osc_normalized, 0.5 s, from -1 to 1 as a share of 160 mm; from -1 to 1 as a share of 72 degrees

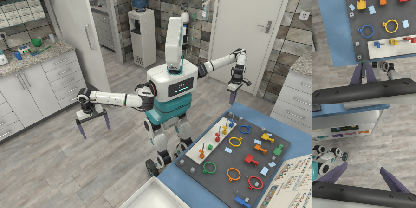R 170 -603 234, 0 0 -100, 0 -100 0, 128. L 337 302 159, 2 1 -100, 26 -97 -1, 13. Base. Camera 1039 -670 1079, -68 36 -64, 50 86 -5

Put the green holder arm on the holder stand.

[0.000, 0.000, 0.000, 0.000, 0.000, 0.000, -1.00, 0.319, -0.674, 0.215, -0.002, 0.006, 0.001, 1.00, 0.000, 0.000, 0.000]
